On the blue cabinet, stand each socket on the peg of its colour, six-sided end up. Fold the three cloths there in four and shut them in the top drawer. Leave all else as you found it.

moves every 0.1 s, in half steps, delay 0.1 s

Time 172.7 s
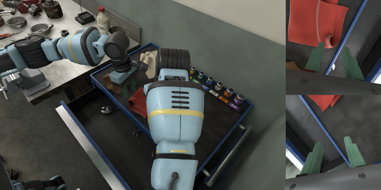C551 R519619330496599509593500537040e510584252 L492635360516598489444499417033e407593373

L500500500
hold
hold
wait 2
B504500500
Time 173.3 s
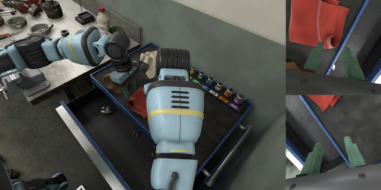C551 R519619330496599509593500537040e510584252 L492635360515598489445499417036e408593373

B517500500
B533500500
B545500500
B549500500
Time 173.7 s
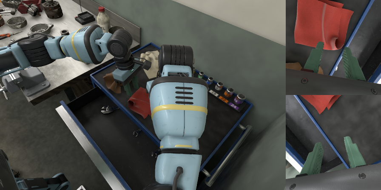C551 R525618336496599510593500537040e519584260 L498634366516598489445500417036e417593381

B546500500
B535500500
B518500500
hold
